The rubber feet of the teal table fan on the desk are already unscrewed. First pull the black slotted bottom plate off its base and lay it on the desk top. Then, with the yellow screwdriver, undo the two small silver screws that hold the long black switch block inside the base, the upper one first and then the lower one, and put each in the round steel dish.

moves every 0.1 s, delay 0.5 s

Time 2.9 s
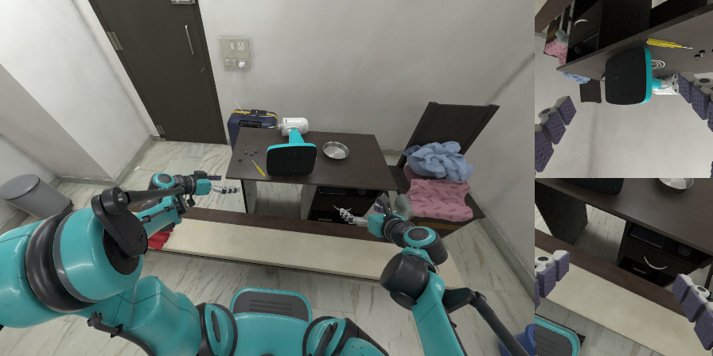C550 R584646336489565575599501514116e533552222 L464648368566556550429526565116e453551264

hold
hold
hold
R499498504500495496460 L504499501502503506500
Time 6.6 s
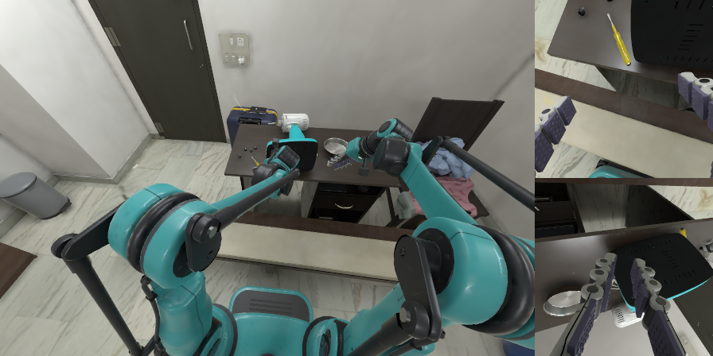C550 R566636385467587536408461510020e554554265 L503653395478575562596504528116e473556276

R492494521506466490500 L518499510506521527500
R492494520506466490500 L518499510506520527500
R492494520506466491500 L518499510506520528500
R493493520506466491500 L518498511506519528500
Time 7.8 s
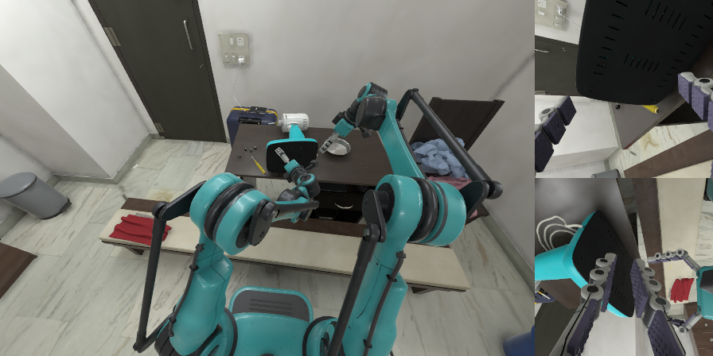C550 R560632405469594516449497414020e557566290 L521653405478538590554582478116e487565287

R496496507502486498500 L507499503504507512500
L503498501
R499498500501498500500
hold
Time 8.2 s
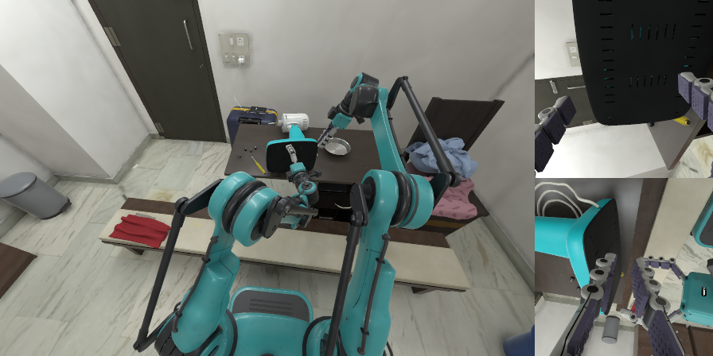C550 R558630413471595508491506401020e557577303 L528653409487522597515597480116e493571293

hold
hold
hold
hold
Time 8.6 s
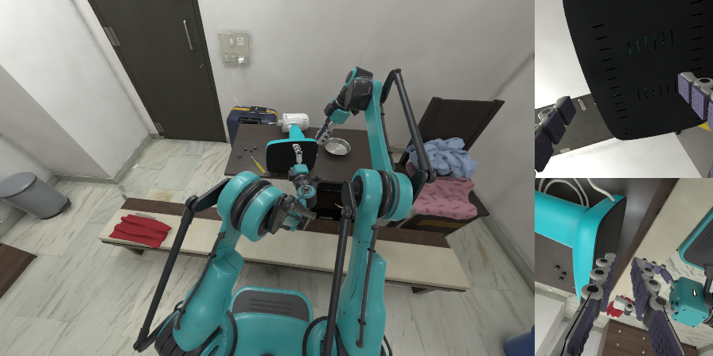C550 R557629415472596506507508401020e557581306 L531653410492516598500599484116e494572294

R498497499 L498497499
L498496498
R498497498
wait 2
R499498499
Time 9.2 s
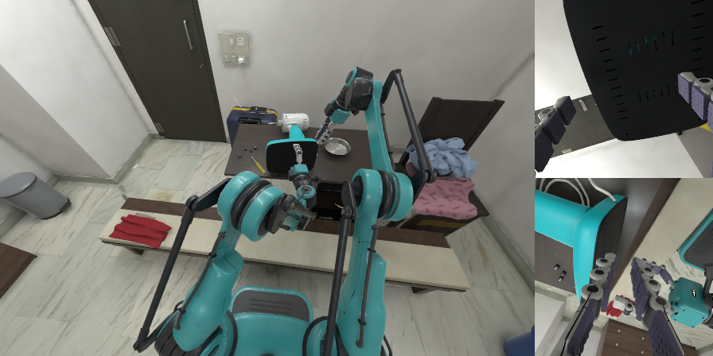C550 R557629415472596506507508401020e557580306 L531653411492516598500599484116e494572294

hold
L499499503
L499500510
L498501519500499499500
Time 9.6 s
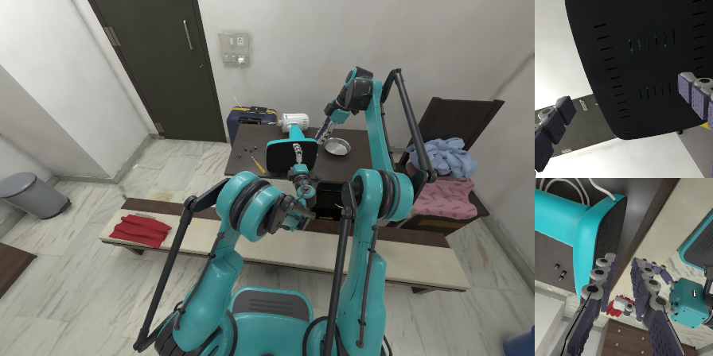C550 R556629415472596506507508401020e557580306 L530653410492516598500599484116e493572294

L497503527501499499500
L497504530
L498504527
L498504520
L498504511
L499504504
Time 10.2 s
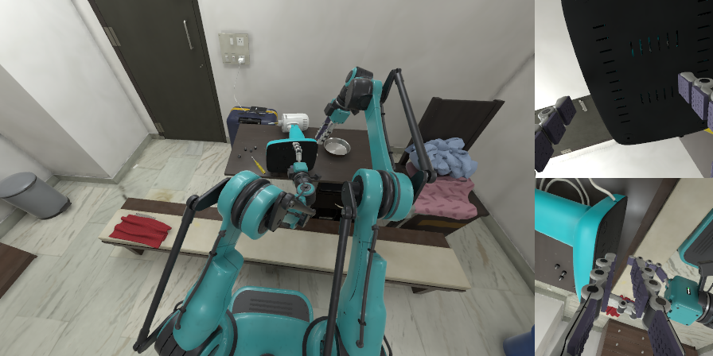C550 R556629415472596506507508401020e557580306 L530654416492516598501599484116e493574297

R499498499 L500504500
L499503499
hold
L499501498
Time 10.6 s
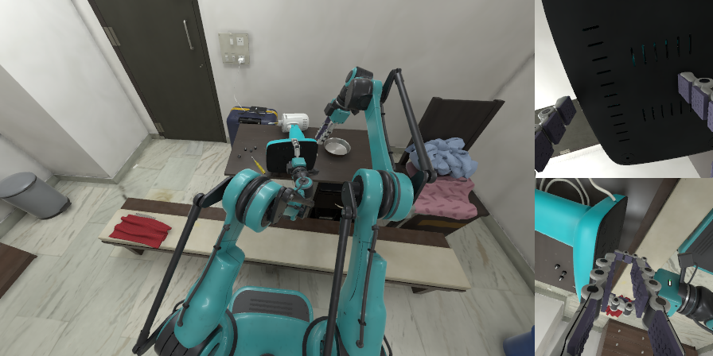C550 R556629415472596506507508401020e557580306 L530655423491515598501599485116e494577300

L500501497501500499500
L500501495502500499500
L500501493503500500500
L500500493503500500500
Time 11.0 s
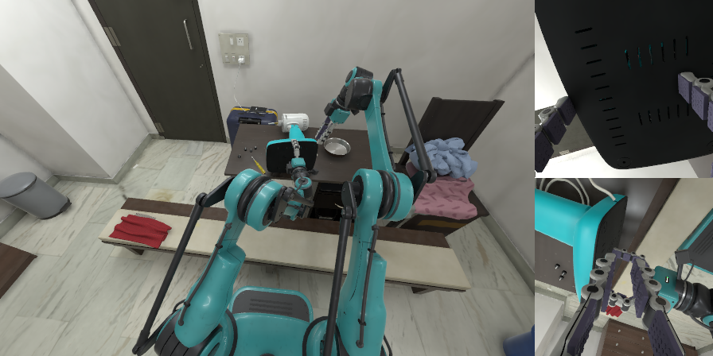C550 R556629415472596506507508401020e557580306 L530657424492515598501599485116e494579302

L500500495502500500500
hold
hold
hold
R494502500500499503500 L499500497501500500500
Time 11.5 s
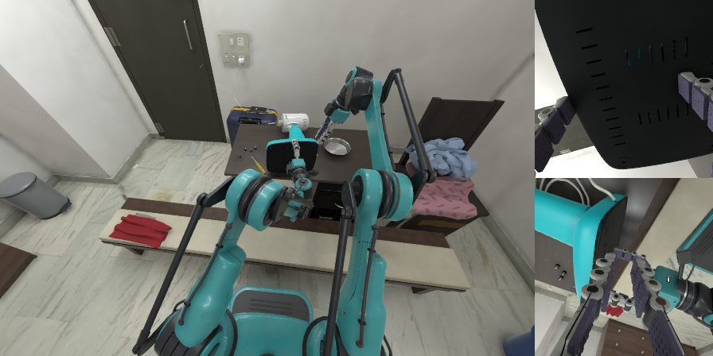C550 R556629415472596506507508401020e557580306 L530657422492513599501599487116e495579302

R489505501500499507500 L500500494503500500500
R484510502500498512500 L500500491505500500500
R481512502499498515500 L500501489505500500500
R481512502499498514500 L500501489505500500500
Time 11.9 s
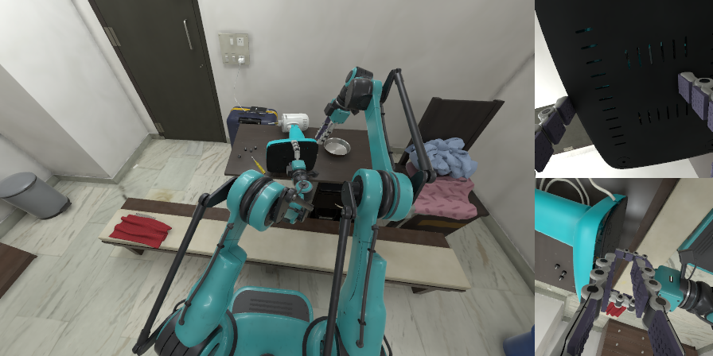C550 R556629415472596506507508401020e557580306 L530657422492512599501599488116e495580302

R484510502500499511500 L500501490505500500500
R489505501500499507500 L500501491504500500500
L500501493503500500500
L499501495502500500500
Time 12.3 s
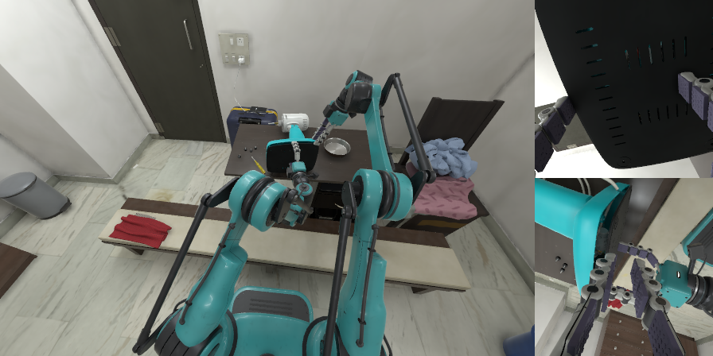C550 R552632416462592505508509401020e558581307 L530657420492507599501600493116e497581302

hold
hold
hold
hold
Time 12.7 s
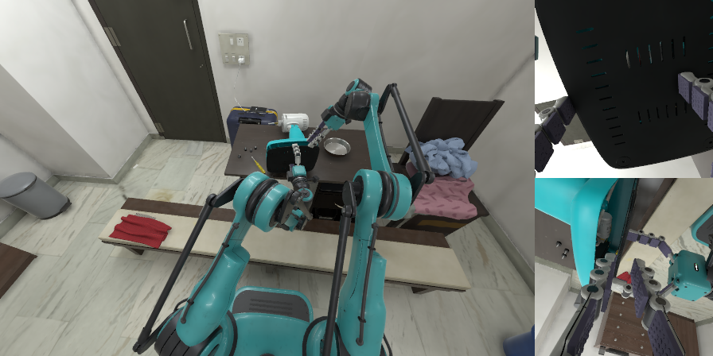C550 R548635416453588504508509401020e559583308 L530657417492501600500600499116e498582303

hold
hold
R499500500
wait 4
R494506500
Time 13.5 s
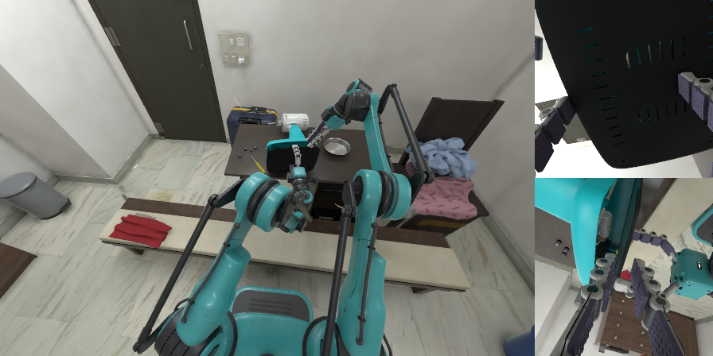C550 R548635417453588504509509401020e559583308 L530657416492500600500600500116e498583303

R490514500
R486520500
R487520500
R491514499
R495507499
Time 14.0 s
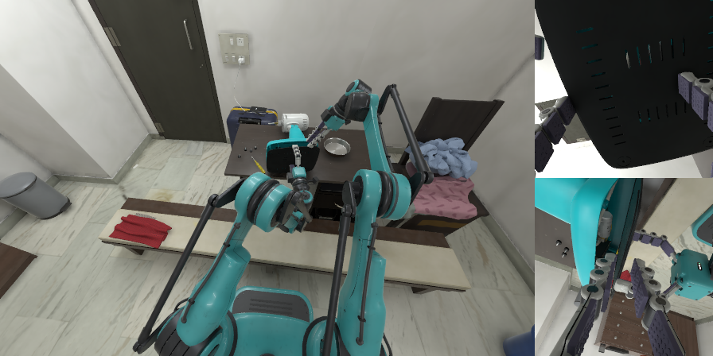C550 R548635417453588504509509401020e559583309 L530657416492500600500600500116e498583303

hold
hold
hold
R499499500500500500480
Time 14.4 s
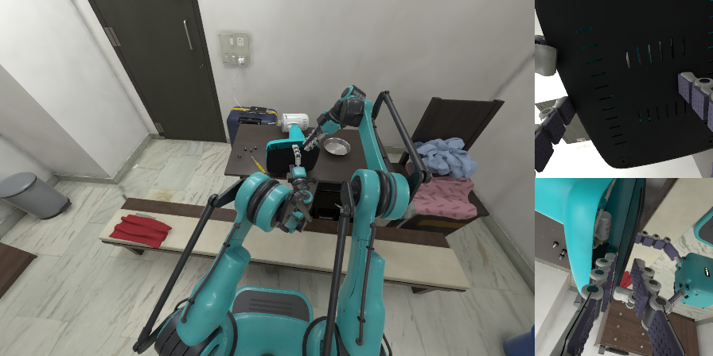C550 R544642417452588504509509401020e557583308 L530657416492500600500600500116e499583303

hold
hold
R499498499
hold
hold
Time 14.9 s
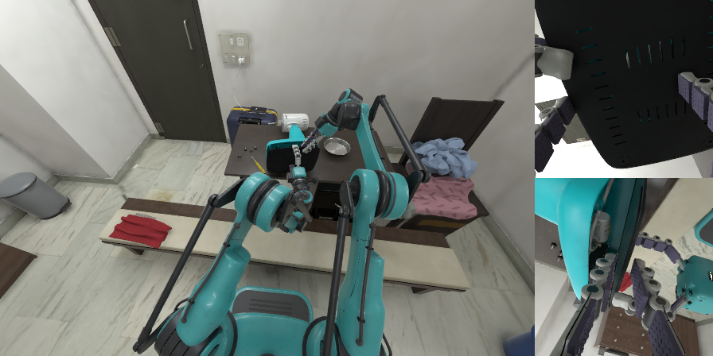C550 R544643417453588504508509401020e557582308 L530657416492500600500600500116e499583303

hold
hold
hold
hold
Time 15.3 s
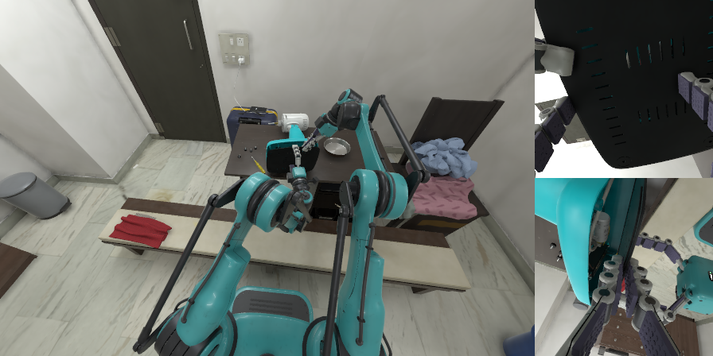C550 R544643417452588504509509401004e557583308 L530657416492500600500600500116e499583303

L499500499
L498495495498500500500
L495490489495500500500
L490486481491500499500
R499497499 L486484474488500499500
R501491496 L486486474488500499500
R503485493 L488489479490500499500
R503485493 L492493487493500499500
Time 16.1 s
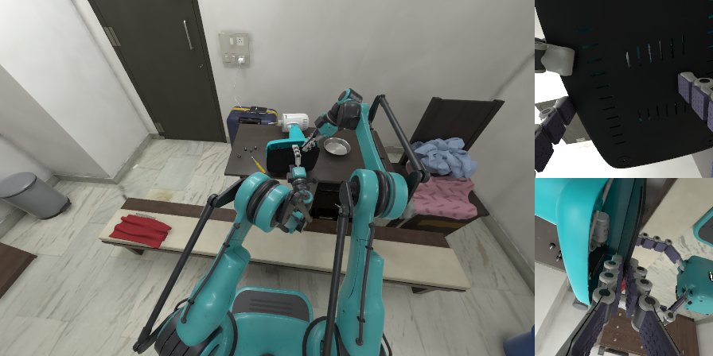C550 R544643417453588503509508401004e557583308 L530657415492501600500600499116e498582303

L495496493
hold
hold
hold
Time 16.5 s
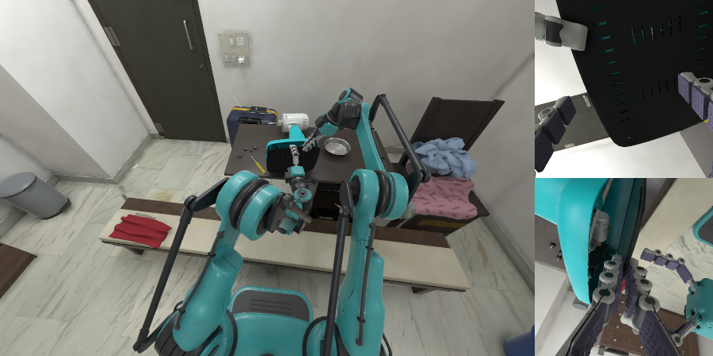C550 R544641416453588504509509401004e557582307 L526652407492515599501599485116e491570292

hold
hold
hold
R500497498
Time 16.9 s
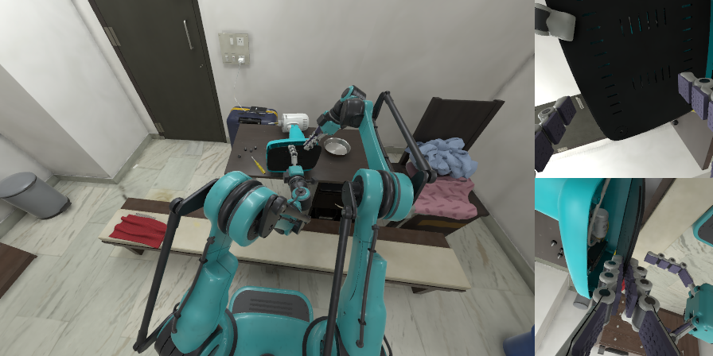C550 R545640415453588504508509401004e557580306 L525651406492518598502598482116e490568291

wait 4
R510491495 L494498497499498494460
R523484492 L488497495497495487460
R541478489501502500500 L481497493494493479460
R553475489503503499500 L476496491493491473500
R562476491505504498500 L474497490492490470460
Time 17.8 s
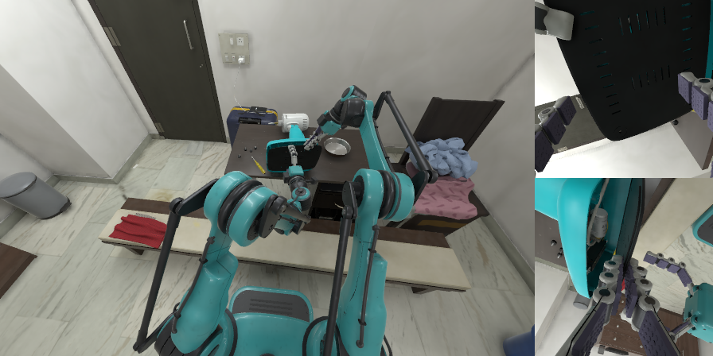C550 R545639415453588504508509401004e557580306 L525651406492518598502598482116e490568290

R565478492507505497500 L472496490492489469460
R567480490508508496500 L472497490493488468473
R566481486509510494500 L472496490493488468500
R563483480511513492500 L472496489494487468500
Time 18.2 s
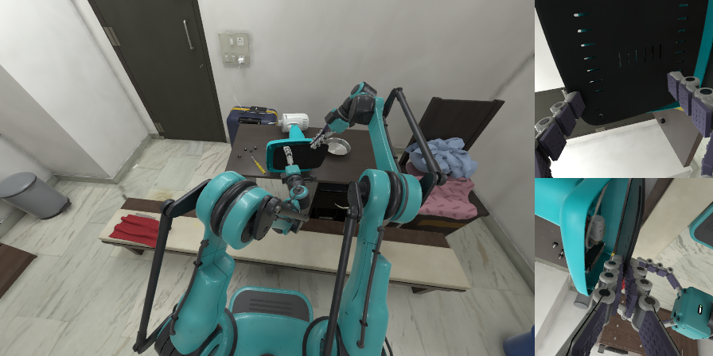C550 R554635413453588505507510401004e559579305 L521651404490524597518596478088e488566289

R558485474512516491500 L473496489494487468500
R551487469513517490500 L473496489495487468500
R546489467512518489500 L473496490496486469500
R540491467512518488500 L473496490496486469500
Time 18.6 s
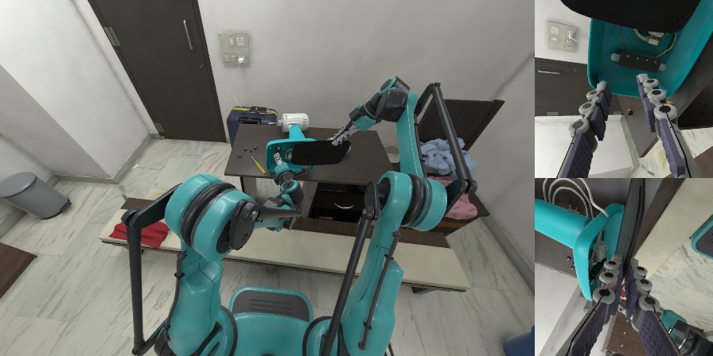C550 R578628409457589517500518402004e568575298 L511651401489537592557578476034e479559281

R537493470512518488500 L473497491496485469500
R535497477513517488500 L474497490497485469500
R533501486514517489500 L474496490497485469500
R531507500514517489500 L474496490497485469500
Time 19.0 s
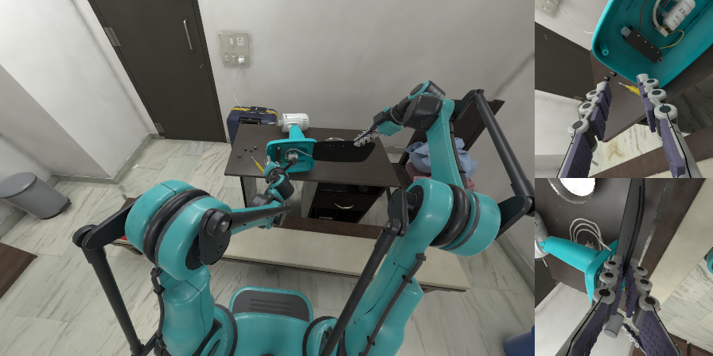C550 R597624401472589536484533407004e566563282 L502650398490546588584551483034e472556275

R529512513515516489500 L473496491498485469500
R527518528515516489500 L473496491498484469500
R525523539516515489500 L474496491498484469500
R522527549515514490500 L474496491499484469500
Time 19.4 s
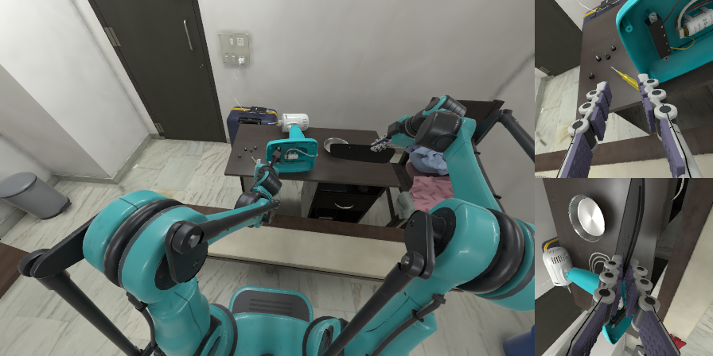C550 R609623393493585553472549417004e561556267 L494649395493552585599517497034e466553269

R519528555515512491500 L474496491499484469500
R515529560514510492500 L474496490499483469500
R513529562514508493500 L474496491500483470500
R512530562514506494500 L474496490500483470500
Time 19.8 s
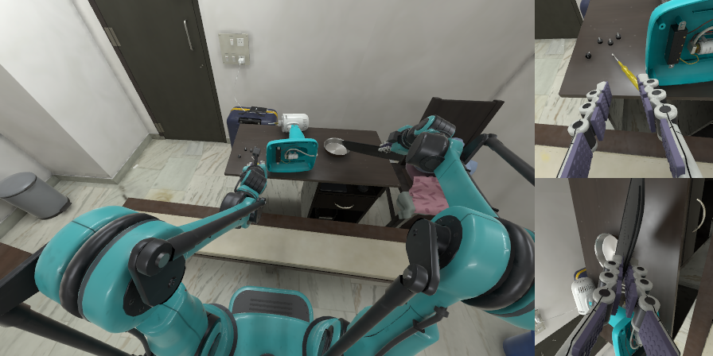C550 R618628399511576564466564431004e560555266 L487648393498556583598486513034e463552264

R511530562515504495500 L474496491500484470500
R510530562516503495500 L474496491500484470500
R510530561516502495500 L474496491501483470500
R509531557514501496500 L474496491501483469500
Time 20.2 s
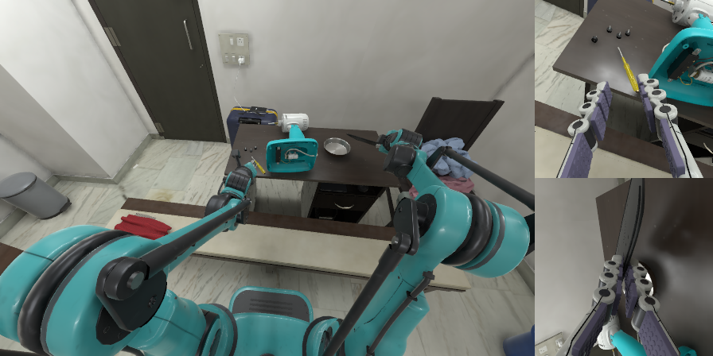C550 R625638417528562573464577448004e564561278 L479648390502557582583453530034e460551259

R509533551512500497500 L474495491501483469500
R508534541509500498500 L474495491502484470500
R506535532507500499500 L474495490502484470500
R504535523 L474495490502483470500
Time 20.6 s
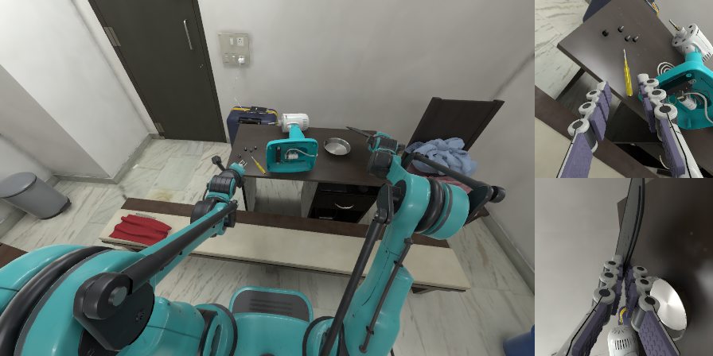C550 R630649440536545582467588465004e571577300 L469647386507555583551426545034e458550253

R503534517 L473495491502483469500
R503529512 L473496491503484469500
R502522508 L474496491503484470500
R501513504 L478496492503487475500
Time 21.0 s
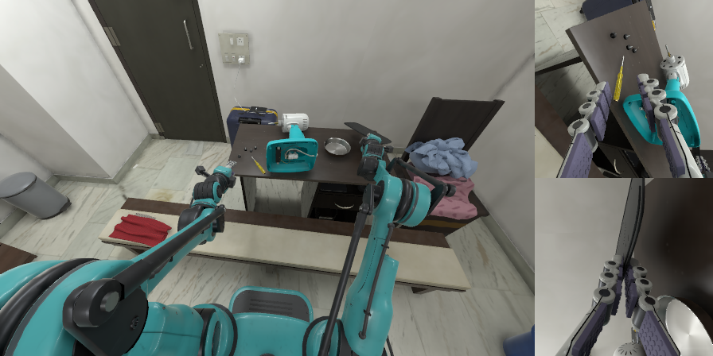C550 R633659454537536586469592475004e574590309 L462646384509551585518415549034e457550251

L483496494502489480500
L489497496502493488500
hold
hold
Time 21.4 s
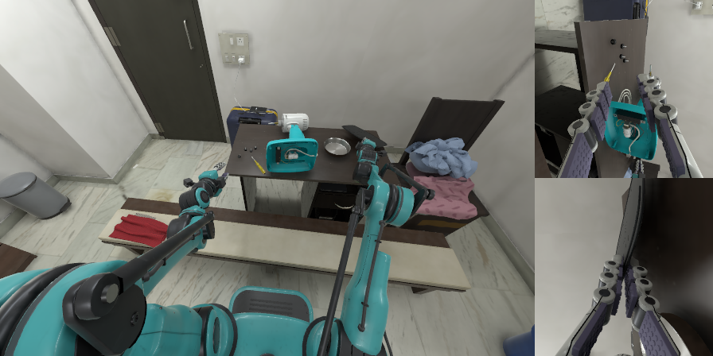C550 R634670460537533587470593477004e576603316 L454645381511545588478414547034e457550250

hold
R500497499501500499500
hold
hold
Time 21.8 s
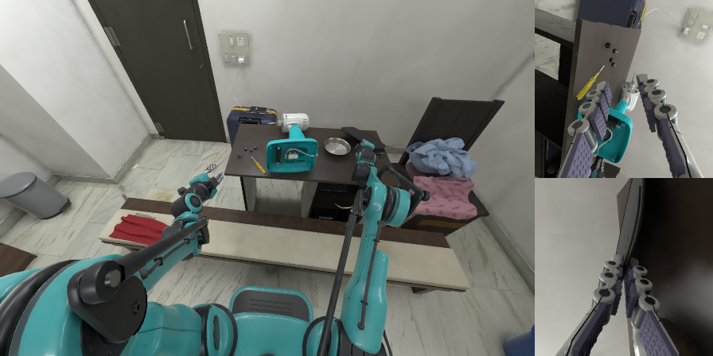C550 R635673460537534587469592477004e577607317 L448644379509541591455421540034e457550251

R499498499
hold
R499498499500500500518
hold
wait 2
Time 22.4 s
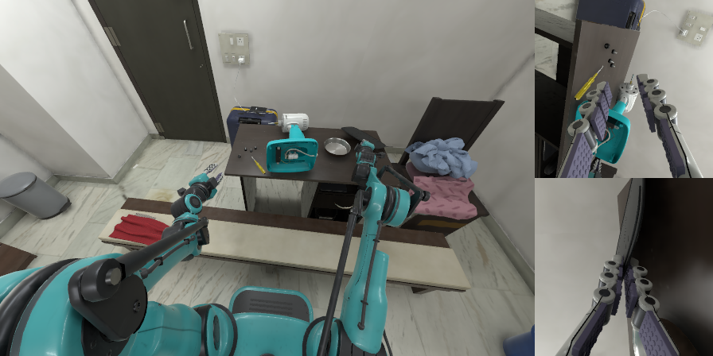C550 R635673460537533587470593477004e577607317 L448644379509541591454421540034e457550251

hold
hold
R499499499498499500500
R498502499494498500500
R497506498488496499500
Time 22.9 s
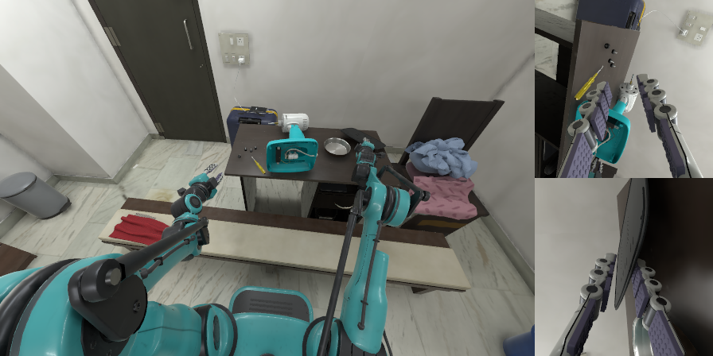C550 R635673460537533587470593477024e577607317 L448644379509541591454421540034e457550251

R495511497483495499500
R495516496479494498500
R494520495478494499500
R493519493481495499500
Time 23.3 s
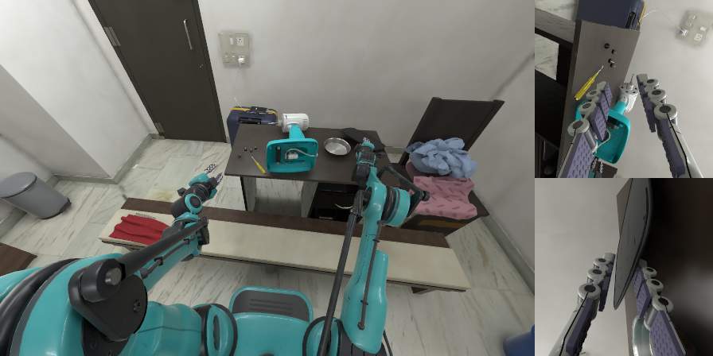C550 R635674460536535586470592475024e577607317 L448644379509541591454421540034e457550251

R492514488487497499500
R491507484
R491501481497499500500
R492499484
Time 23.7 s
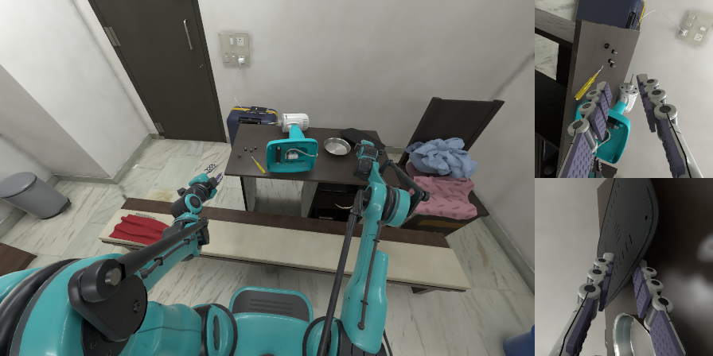C550 R633679460532553579474585454024e577608318 L448644379509541591454421540034e457550251

R495498489499500500500
hold
hold
hold
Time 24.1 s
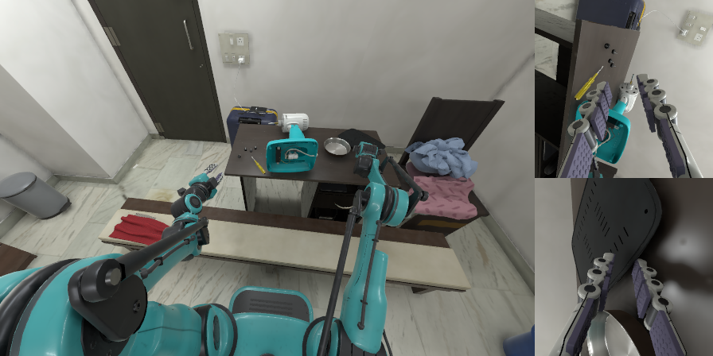C550 R631683455531561573476579444024e576606317 L448644379509541591454421540034e457550251

R498485496500500500514
R496471490
R491458479499498499500
R487453466498496497500
